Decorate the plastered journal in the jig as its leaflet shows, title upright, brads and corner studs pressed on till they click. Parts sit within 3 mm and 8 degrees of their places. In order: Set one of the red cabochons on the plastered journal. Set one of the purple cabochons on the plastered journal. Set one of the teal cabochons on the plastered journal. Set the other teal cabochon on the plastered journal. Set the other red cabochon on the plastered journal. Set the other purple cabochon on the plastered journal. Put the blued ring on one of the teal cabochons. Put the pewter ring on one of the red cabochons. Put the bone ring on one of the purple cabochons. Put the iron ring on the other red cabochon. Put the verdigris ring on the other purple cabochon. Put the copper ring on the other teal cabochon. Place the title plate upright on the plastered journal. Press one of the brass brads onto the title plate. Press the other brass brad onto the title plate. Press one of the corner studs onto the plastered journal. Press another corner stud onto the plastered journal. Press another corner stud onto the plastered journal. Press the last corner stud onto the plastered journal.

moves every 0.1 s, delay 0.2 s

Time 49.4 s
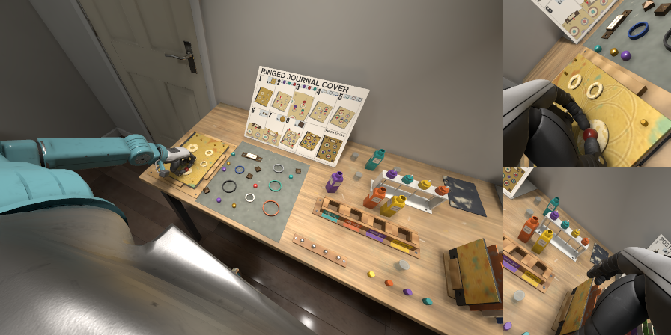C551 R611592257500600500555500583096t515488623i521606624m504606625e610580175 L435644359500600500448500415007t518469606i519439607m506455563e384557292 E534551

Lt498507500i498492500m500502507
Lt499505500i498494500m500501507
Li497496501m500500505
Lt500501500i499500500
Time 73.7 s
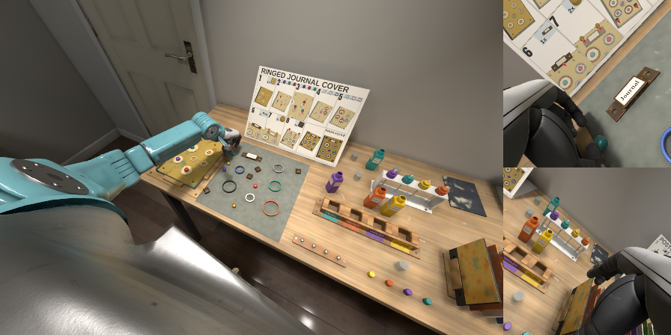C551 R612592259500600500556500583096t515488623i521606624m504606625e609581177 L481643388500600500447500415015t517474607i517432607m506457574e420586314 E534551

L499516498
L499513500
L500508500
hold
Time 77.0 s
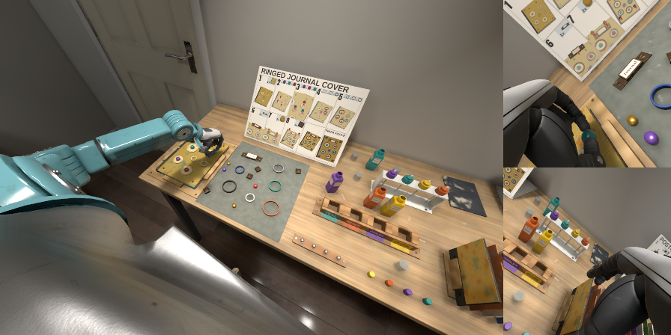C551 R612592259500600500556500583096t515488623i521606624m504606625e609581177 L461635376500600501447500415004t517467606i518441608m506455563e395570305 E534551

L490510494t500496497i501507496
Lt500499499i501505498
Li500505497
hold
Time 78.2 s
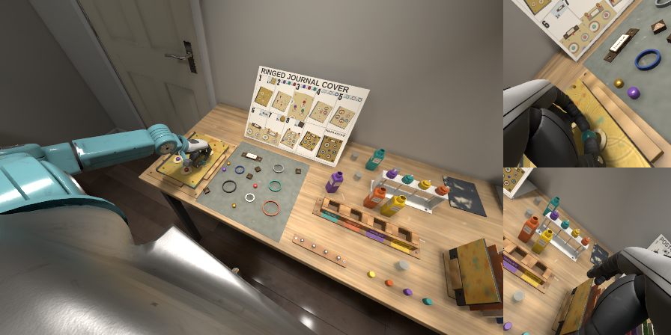C551 R612592259500600500556500583096t515488623i521606624m504606625e609581177 L453643371500600500447500415005t518468607i518441608m506455563e393569302 E534551

L500504500i500501500
Lt500501500i500499500
Lt500502500
Lt500503501i500498500
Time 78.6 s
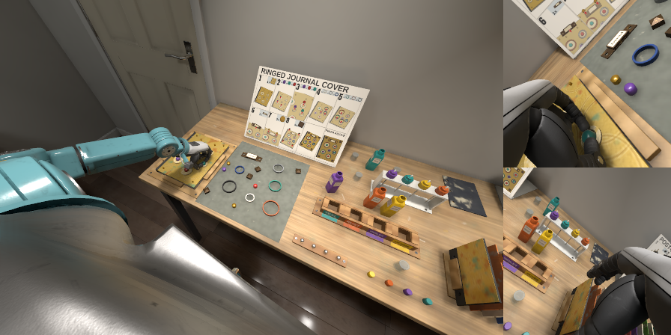C551 R612592259500600500556500583096t515488623i521606624m504606625e609581177 L453645371500600500447500415005t518468606i518441608m506455563e393570302 E534551

Lt500503501i500497501
Lt500506501i499492501m500500502
Lt499507501i498491500m500501506
Lt499507501i498491500m500502507
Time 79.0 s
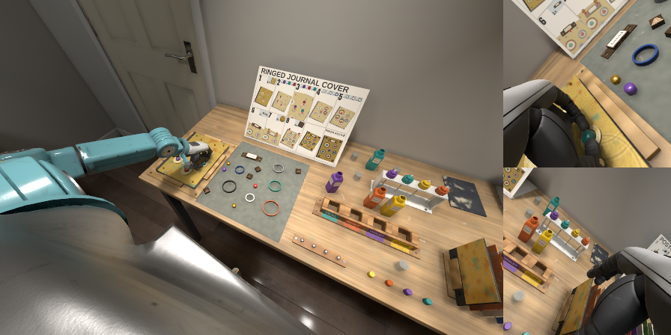C551 R612592259500600500556500583096t515488623i521606624m504606625e609581177 L453645371500600500447500415008t518470607i518439608m506455563e393570302 E534551

Lt499502500i499496500m500501507
Lt500498499i500501500m500500506
L500499500
L500498500
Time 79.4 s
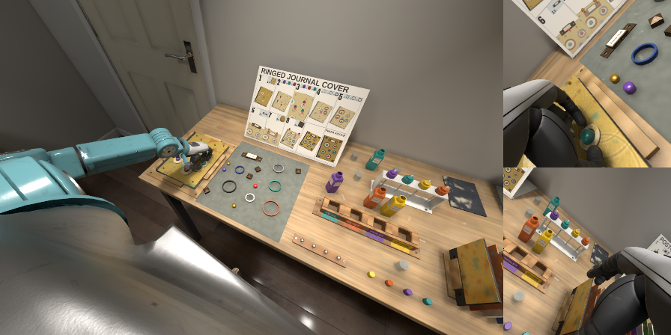C551 R612592259500600500556500583096t515488623i521606624m504606625e609581177 L453645371500600500447500415018t517477607i517430608m506457571e393570302 E534551

hold
Lt500499500
hold
hold
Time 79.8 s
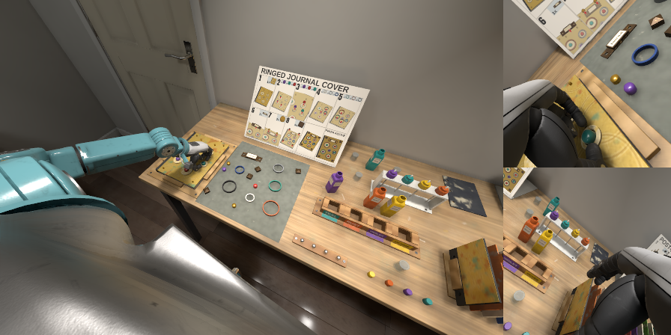C551 R612592259500600500556500583096t515488623i521606624m504606625e609581177 L453645371500600500447500415015t517474607i517432608m506457574e393570302 E534551

L500496500
L501491500
L503485499
L507482497
L520483491500503500500
L533486485500506500500
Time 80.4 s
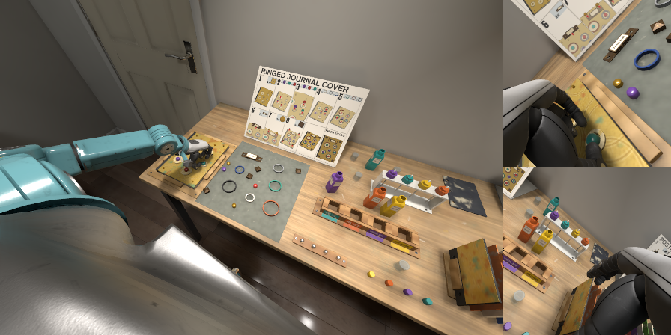C551 R612592259500600500556500583096t515488623i521606624m504606625e609581177 L454640371500600500447500415014t517473607i517432608m506457574e392567303 E534551

L543489480500508500500
L549492478499510500500
L551496477499512499500
L551499477500513499500
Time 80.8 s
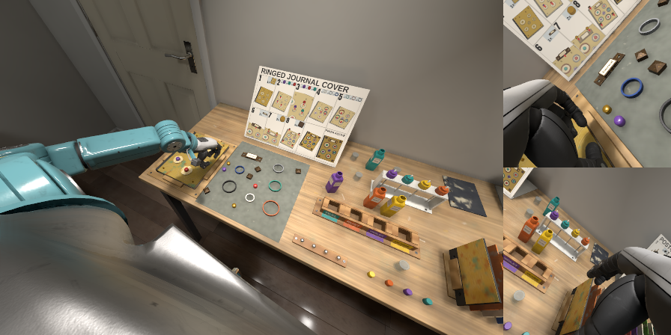C551 R612592259500600500556500583096t515488623i521606624m504606625e609581177 L468635364500600500440500420014t517473607i517432608m506457574e396572304 E534551

L551503477500512500500
L550506477500511500500
L547512479500510500500
L540516481500508499500
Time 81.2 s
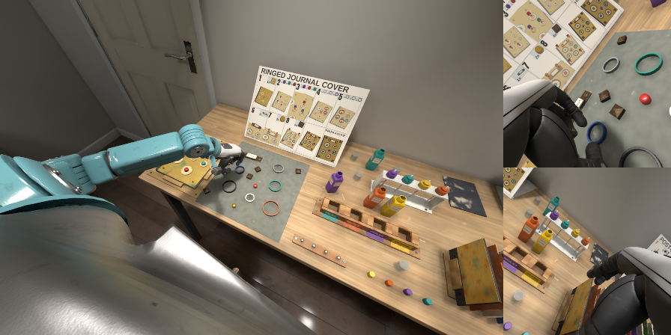C551 R612592259500600500556500583096t515488623i521606624m504606625e609581177 L489635354500600500427500432014t517473607i517432608m506457574e408584307 E534551

L527518487
L514517493
L505512497500500500500
hold
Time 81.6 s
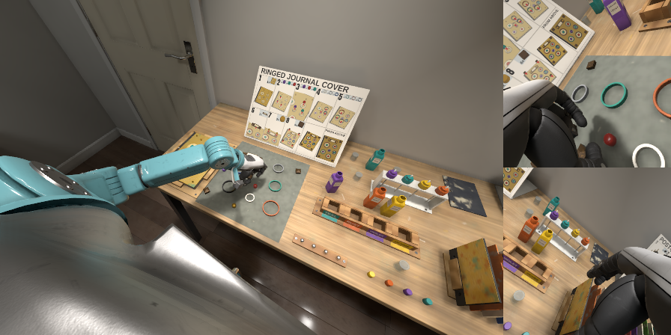C551 R611592257500600500555500583096t515488623i521606624m504606625e610580175 L502641344500600500422500437014t517473607i517432608m506457574e416592300 E534551

hold
hold
hold
hold
L499500501
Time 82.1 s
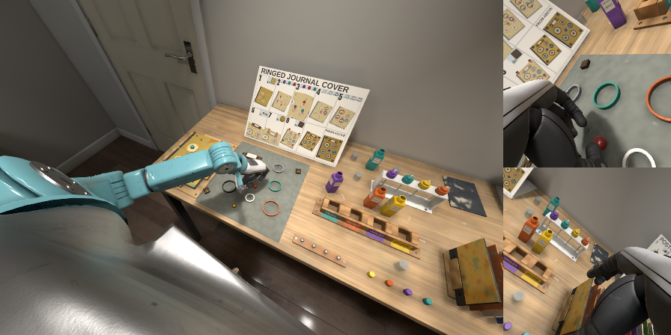C551 R612592259500600500556500583096t515488623i521606624m504606625e609581177 L504643347500600500421500439014t517473607i517432608m506457574e418592305 E534551

hold
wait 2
L499507500
L499513500
L499515499
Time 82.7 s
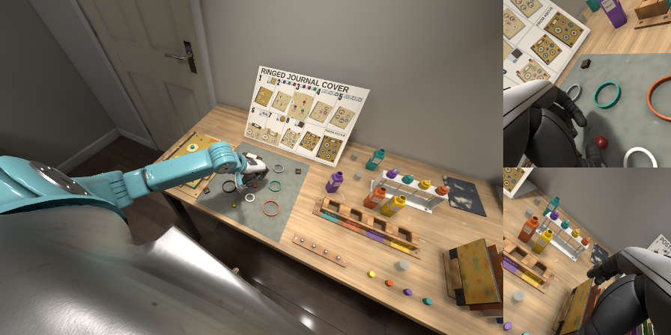C551 R612592259500600500556500583096t515488623i521606624m504606625e609581177 L504644347500600500421500439014t517473607i517432608m506457574e417593305 E534551

L500513500
L500508500
hold
hold
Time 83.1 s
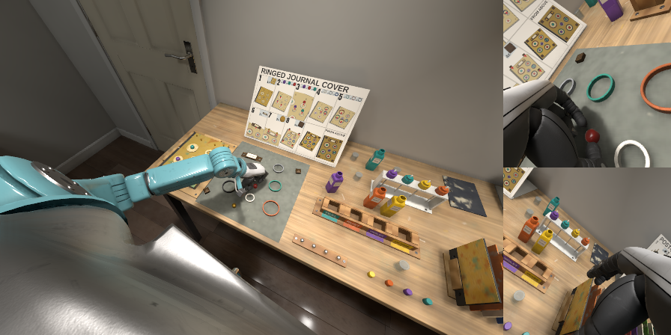C551 R612592259500600500556500583096t515488623i521606624m504606625e609581177 L504649347500600500421500439014t517473607i517432608m506457574e418594304 E534551

L500500500t500498500i500503500
Lt500496500i500505500
hold
Lt500497500i500505500
Lt500498500i500505500
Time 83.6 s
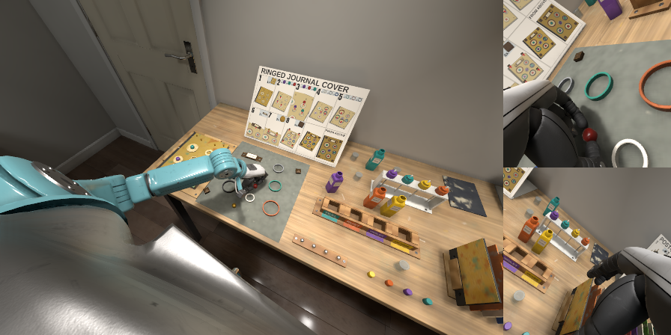C551 R612592259500600500556500583096t515488623i521606624m504606625e609581177 L504650347500600500421500439009t517470607i518436608m506457574e418594304 E534551

Lt500498500i500505500
Lt500498500i500505500
Lt500500499i500502499
Lt501497497i501504497m500500498
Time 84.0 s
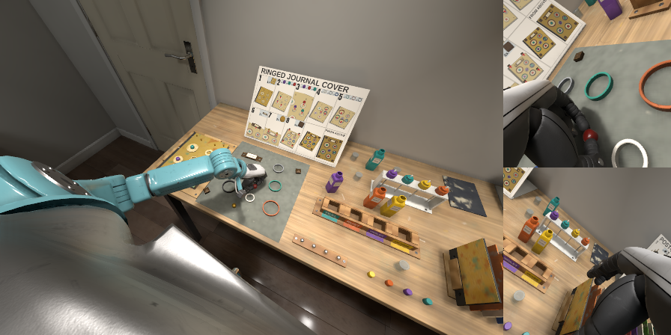C551 R612592259500600500556500583096t515488623i521606624m504606625e609581177 L504650347500600500421500439005t517468607i518441608m506457574e418594304 E534551

Lt501492496i501507495m500500497
Lt501491496i501508496m500500497
Lt501491496i502510495m500500497
Lt501491496m500500497
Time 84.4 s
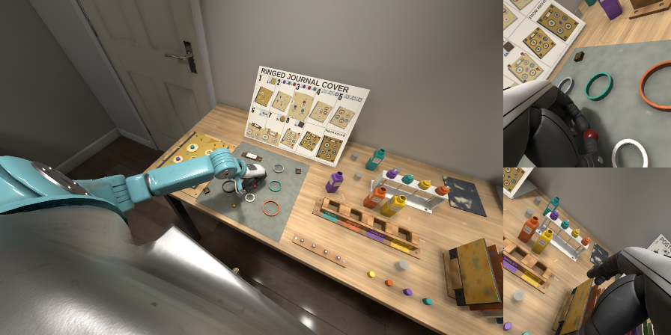C551 R612592259500600500556500583096t515488623i521606624m504606625e609581177 L504650347500600500421500439004t518467606i518441608m506456571e418594304 E534551

Lm500500497
Lm500500497
hold
L500497500m500500497
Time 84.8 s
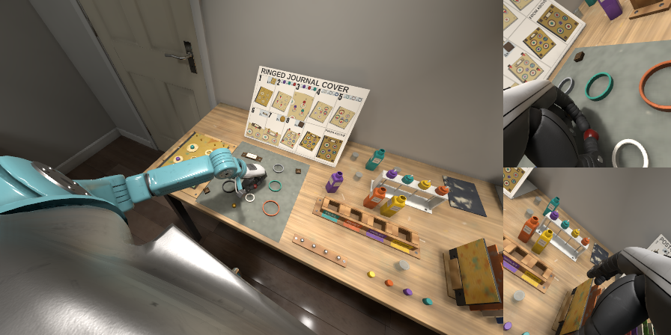C551 R612592259500600500556500583096t515488623i521606624m504606625e609581177 L504649347500600500421500439003t518467606i518441608m507456567e418594304 E534551

L500491500
L498484503
L492478507m500499498
L482476515
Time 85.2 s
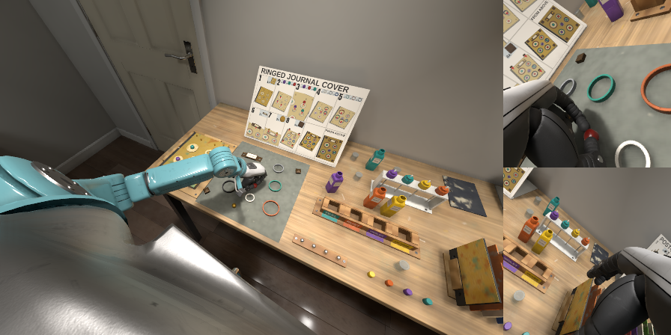C551 R612592259500600500556500583096t515488623i521606624m504606625e609581177 L503646348500600500421500439003t518467607i518441608m507456564e417593304 E534551

L471477524500499500500
L463482531500498500500
L459487534500497500500
L458492535500497500500
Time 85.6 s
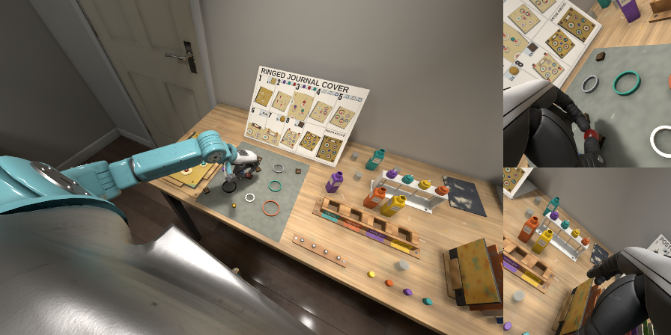C551 R611592257500600500555500584096t515488623i521606624m504606625e610580175 L490637353500600500423500436004t518467607i518441608m507455563e408583303 E534551

L457495535500497500500
L457498535500497500500
L457500535500497500500
L458503534
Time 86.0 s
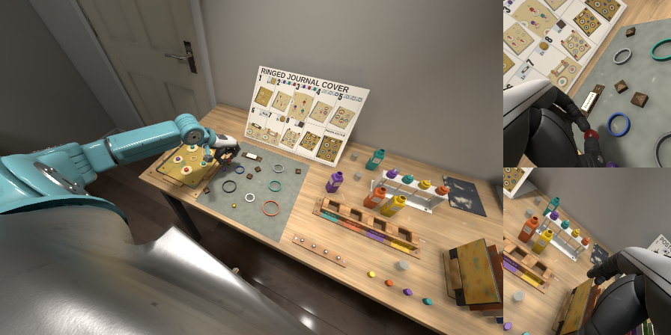C551 R612592259500600500556500583096t515488623i521606624m504606625e609581177 L475635371500600500425500434004t518467607i518441608m507455563e402573310 E534551

L460506533500498500500
L468509527
L479511517
L489509509
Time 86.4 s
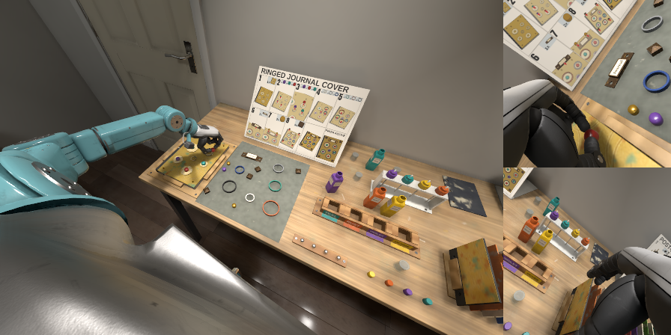C551 R612592259500600500556500583096t515488623i521606624m504606625e609581177 L459637385501600499426500432004t518467607i518441608m507455563e402571312 E534551

L495505503
L499502501501499501500
hold
hold
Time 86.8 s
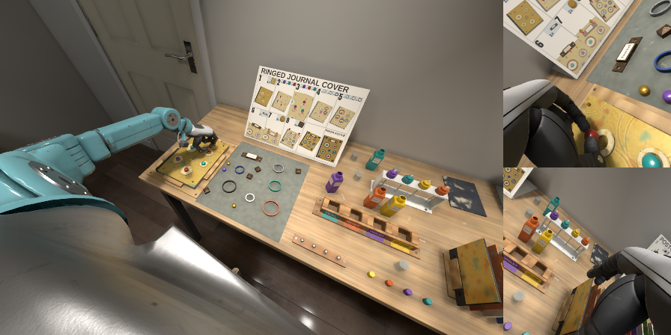C551 R612592259500600500556500583096t515488623i521606624m504606625e609581177 L456639387500600500427500432004t518467607i518441608m507455563e403572312 E534551

L500504499
L500509500
L500511500
L500509500
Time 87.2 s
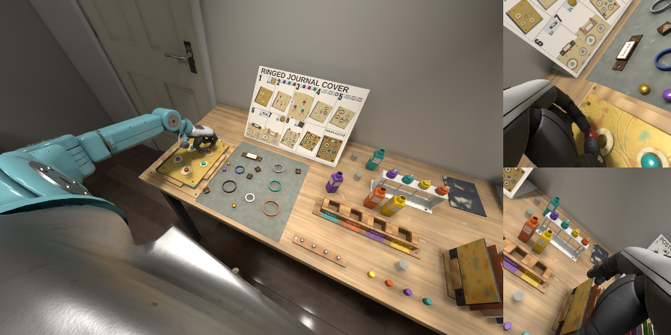C551 R612592259500600500556500583096t515488623i521606624m504606625e609581177 L456641387500600500427500432004t518467607i518441608m507455563e403573312 E534551

L500507500
L500506500t500493497i502508496
Lt500498499i501503499
L500501500500501500500t500501500i500499500
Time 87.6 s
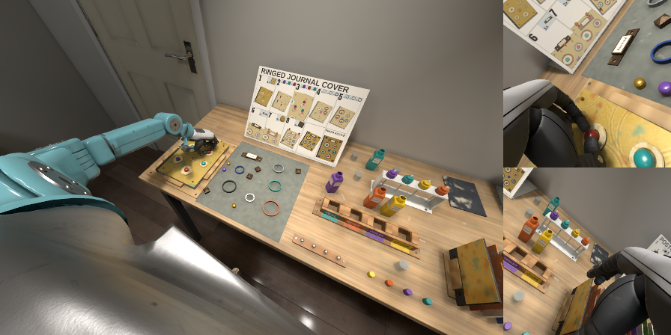C551 R612592259500600500556500583096t515488623i521606624m504606625e609581177 L456644387500600500427500432004t518467607i519441608m507455563e405575312 E534551

Lt500502500
Lt500503500i499498500
Lt500503500i499497500
Lt500506501i499493499m500500502
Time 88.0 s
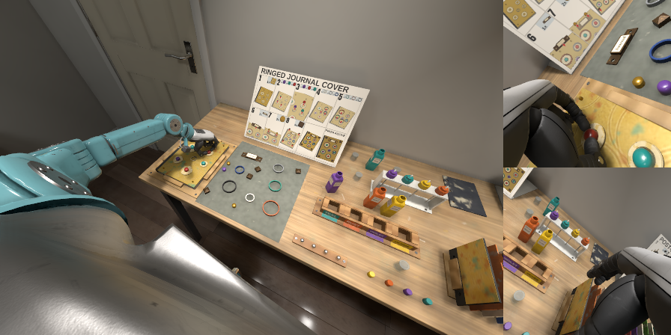C551 R612592259500600500556500583096t515488623i521606624m504606625e609581177 L456644387500600500426500432007t518469606i519440608m507455563e405575312 E534551

Lt500504500i499491499m500501506
Lt499502500i499494500
Li499498501m500500506
Li500501501m500500506
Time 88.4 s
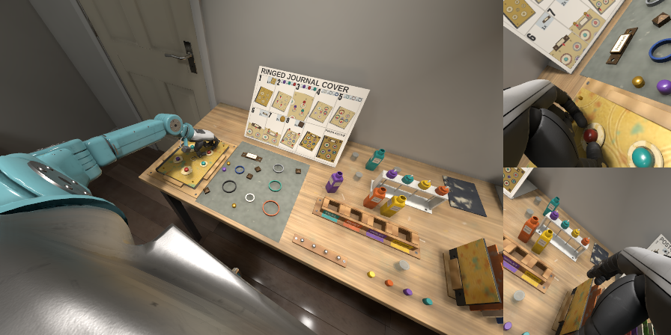C551 R612592259500600500556500583096t515488623i521606624m504606625e609581177 L456645387500600500426500432015t518474607i517432607m507456568e405575312 E534551

L500499500i500501500
L500498500
hold
hold
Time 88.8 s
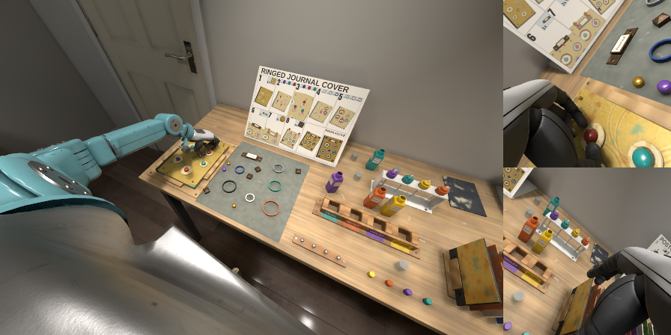C551 R612592259500600500556500583096t515488623i521606624m504606625e609581177 L456644387500600500426500432015t517474607i517432608m507456574e405575312 E534551

hold
L500496500
L501491500
L501486499500499500500
L502484497500498500500
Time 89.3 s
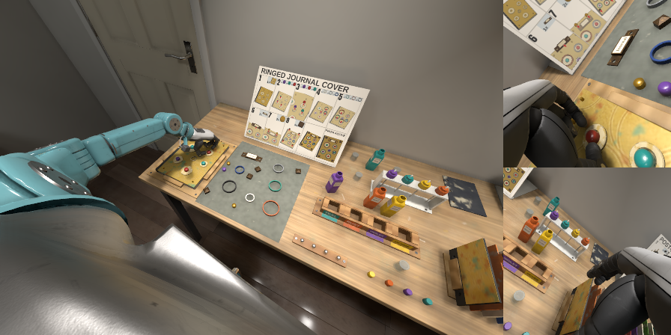C551 R612592259500600500556500583096t515488623i521606624m504606625e609581177 L456642387500600500426500432015t517474607i517432608m507456574e404574312 E534551

L505486493499494500500
L509490489499489500500
L511494487500485500500
L512496486500483500500
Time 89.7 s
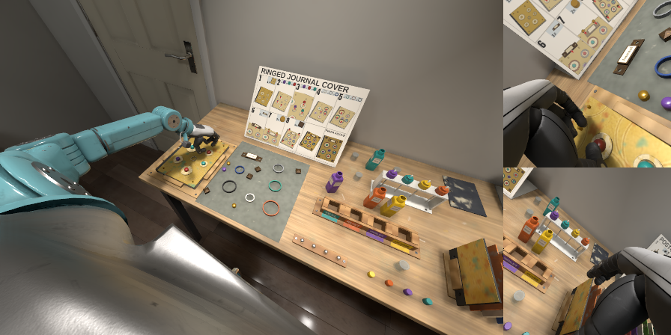C551 R612592259500600500556500583096t515488623i521606624m504606625e609581177 L458637384500600500433500426015t517474607i517432608m507456574e401570311 E534551

L512498486500482500500
L512499487500482499500
L512500488500482499500
L511501488500482500500
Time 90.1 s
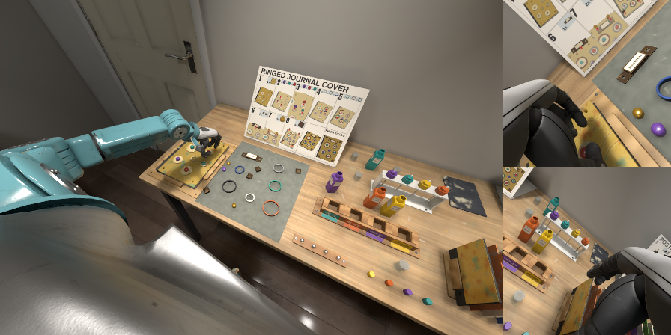C551 R612592259500600500556500583096t515488623i521606624m504606625e609581177 L463636379500600500453500412015t517474607i517432608m507456574e399572308 E534551

L511502488500482500500
L511503488500482500500
L511505487499482500500
L511507487499482501500
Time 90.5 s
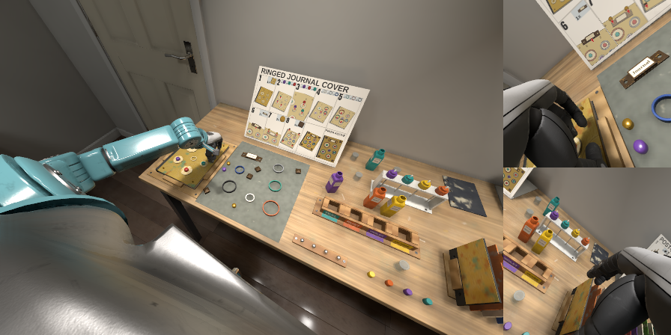C551 R612592259500600500556500583096t515488623i521606624m504606625e609581177 L467636374500600500477500403015t517474607i517432608m507456574e403581305 E534551

L511509488500483501500
L510510489501486500500
L507513491500491500500
L504514494
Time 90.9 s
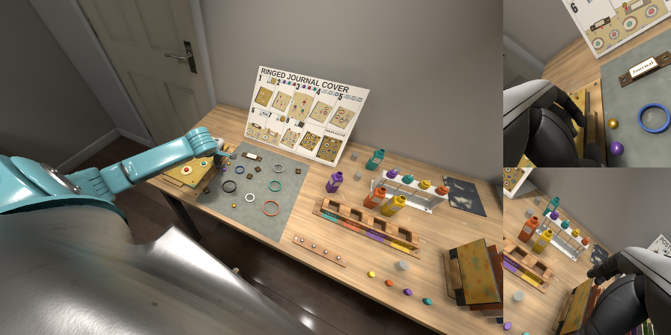C551 R612592259500600500556500583096t515488623i521606624m504606625e609581177 L472640369500600500501500400015t517474607i517432608m507456574e411590302 E534551

L502509498500498500500
hold
L500501500500500500500
hold
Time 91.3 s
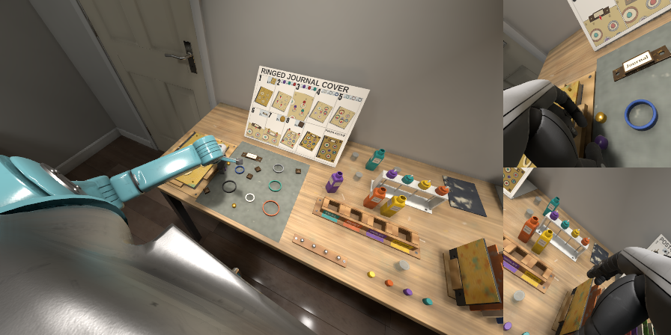C551 R612592259500600500556500583096t515488623i521606624m504606625e609581177 L473643367500600500506500400015t517474607i517432608m507456574e413593301 E534551

hold
L500505500
L500509499
L500511499
L500510500
L500510500
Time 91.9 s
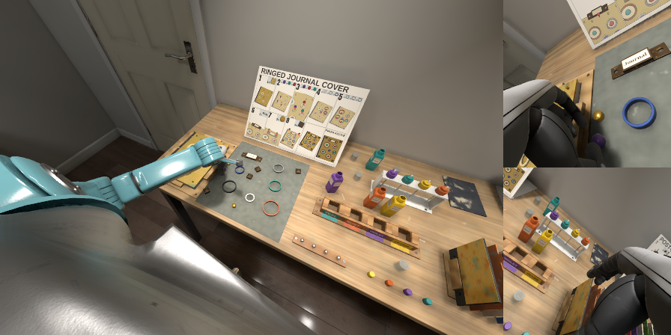C551 R612592259500600500556500583096t515488623i521606624m504606625e609581177 L473646367500600500505500400015t517474607i517432608m507456574e414594300 E534551

L500509500
hold
hold
hold
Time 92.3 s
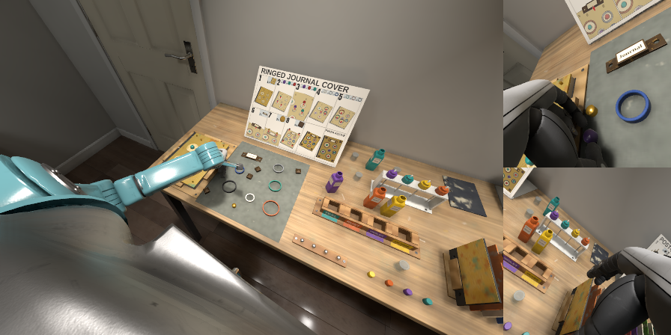C551 R612592259500600500556500583096t515488623i521606624m504606625e609581177 L473650367500600500505500400015t517474607i517432608m507456574e414595299 E534551

Lt501495500i501505500
L500500500
Lt500496500i500505500
Li501505500
Lt500499500i501505500
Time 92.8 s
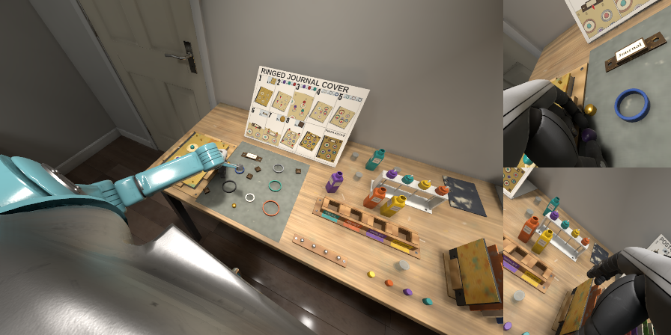C551 R612592259500600500556500583096t515488623i521606624m504606625e609581177 L473650367500600500505500400009t518470607i518436608m507456574e414595299 E534551

Lt500498500i501505500
Lt500501499i500501499
Lt500497498i500503498m500500499
Lt501493496i501506496m500500497
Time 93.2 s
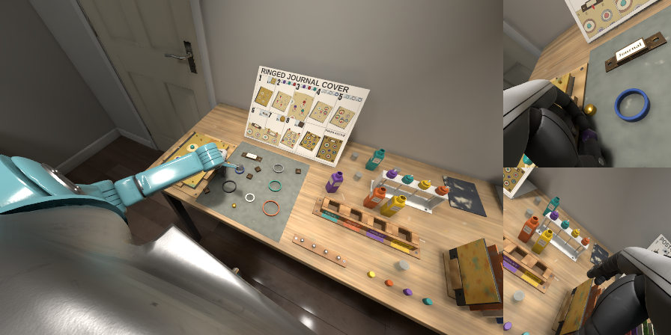C551 R612592259500600500556500583096t515488623i521606624m504606625e609581177 L473650367500600500505500400005t518468607i519441608m507456574e414595299 E534551

Lt501491496i501508496
Lm500500497
Li502509496m500500497
Lt500496498i501506497m500500497
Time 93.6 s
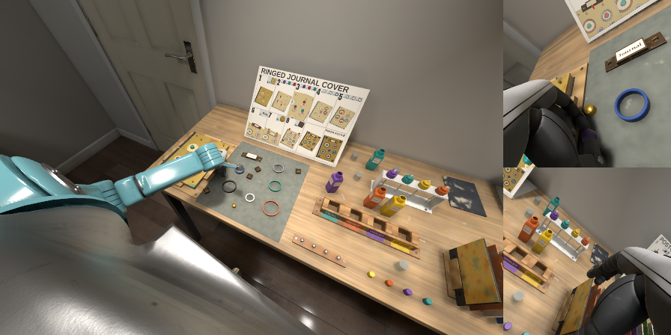C551 R612592259500600500556500583096t515488623i521606624m504606625e609581177 L473650367500600500505500400004t518467606i518441608m507456571e414595299 E534551

Lt500497499i501505498m500500497
Lm500500497
L500499500t500497498m500500497
L500494500m500500497
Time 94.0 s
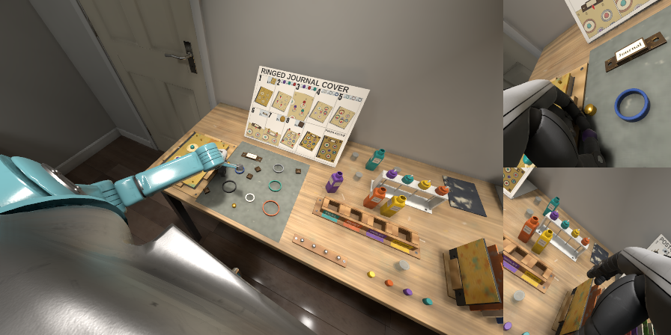C551 R612592259500600500556500583096t515488623i521606624m504606625e609581177 L473650367500600500505500400004t518467606i518441608m507456567e414595299 E534551

L499487500
L495478502500502500500e489488507
L488473504500504500500i501506497m500499499
L476474509500510500500
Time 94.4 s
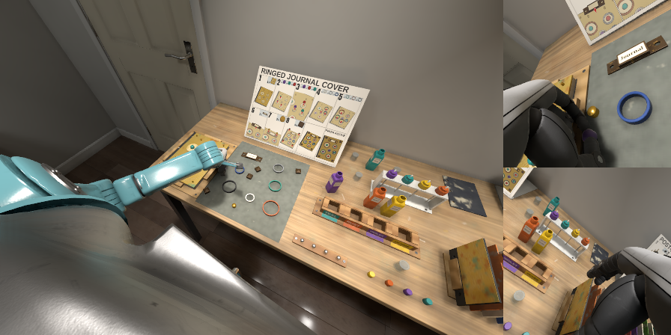C551 R612592259500600500556500583096t515488623i521606624m504606625e609581177 L473646367500600500505500400004t518467606i518441608m507456564e412592300 E534551

L465478513500516500500
L459485515500519500500
L458492515500519500500t500495498i501507497
L458500515500518500500t500494497i501508496
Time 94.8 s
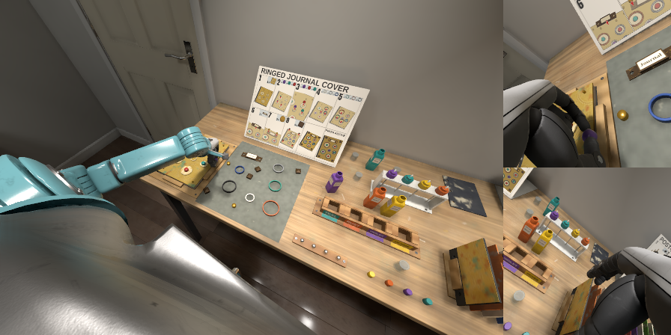C551 R611592257500600500555500584096t515488623i521606624m504606625e610580175 L459636367500600500490500401004t518467606i518441608m507455563e397577297 E534551

L460505515500516500500t500493496i501509495
L469509512500510500500t501492496i502510495
L481511507500504500500t501491495i502511494
L491509503
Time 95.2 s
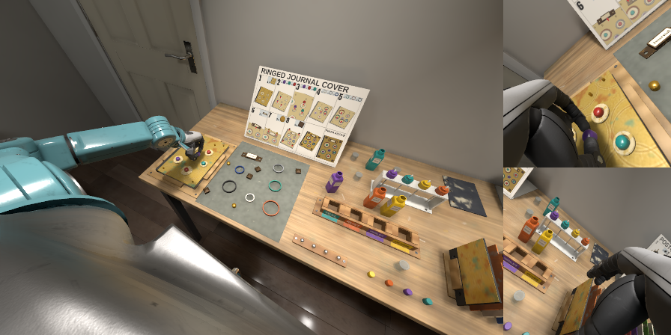C551 R612592259500600500556500583096t515488623i521606624m504606625e609581177 L445636377500600500465500407004t518467606i518441608m507455563e390561304 E534551

Lt500494497i502508496
Lt500497498i501505497m500500499
L501500499
hold
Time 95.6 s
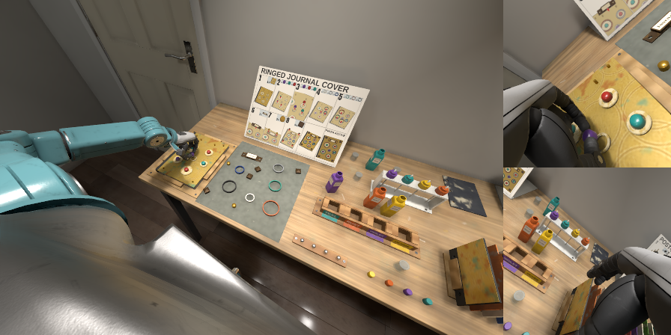C551 R612592259500600500556500583096t515488623i521606624m504606625e609581177 L441639379500600500463500407004t518467606i518441608m507455563e391561304 E534551

L500503500
L500508500
L500510499
L501510499
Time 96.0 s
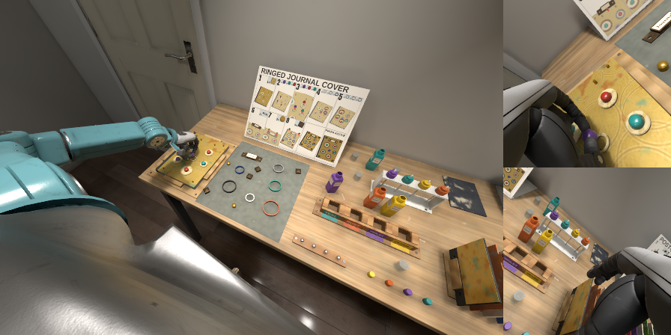C551 R612592259500600500556500583096t515488623i521606624m504606625e609581177 L441640378500600500463500407004t518467606i518441608m507455562e391563304 E534551

L501509500
L500507500
L500505500t500499499i501503498
Lt500500501i500501500
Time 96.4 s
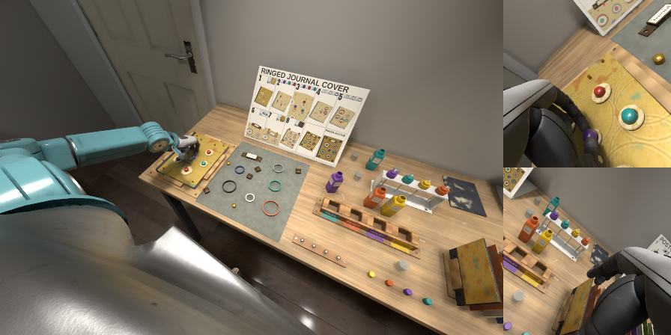C551 R612592259500600500556500583096t515488623i521606624m504606625e609581177 L442644378500600500463500407004t518467606i518441608m507455562e392566303 E534551

Lt500501500i500499500
Lt500502500i499498500
Lt500503501i499497500
Lt500504501i499497500
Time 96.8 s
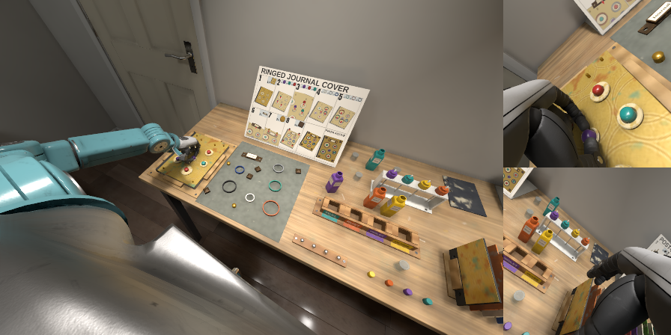C551 R612592259500600500556500583096t515488623i521606624m504606625e609581177 L442645378500600500463500407005t518468607i518440608m507455562e392567303 E534551

Lt500507500i499491501m500501504
Lt499508500i499491500m500501506
Lt499503500i499495500m500499507
Lt500499500i500500499m500500506
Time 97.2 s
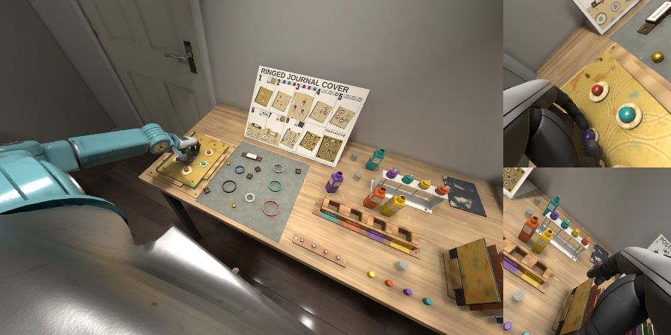C551 R611592257500600500555500583096t515488623i521606624m504606625e610580175 L439644373500600500465500406014t518474607i517434608m507456564e391566298 E534551

L500499500i500502500m500500505
L500498500m500501504
hold
hold
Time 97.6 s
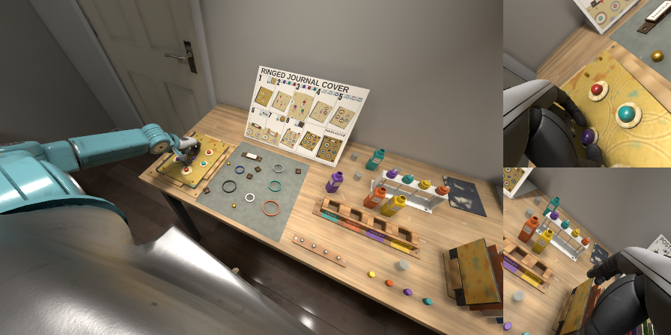C551 R612592259500600500556500583096t515488623i521606624m504606625e609581177 L442645378500600500463500407016t517474607i517432608m507456572e392567303 E534551

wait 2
L500496501
L500491500
L501486500
L505484499500501500500t499503500i499497500
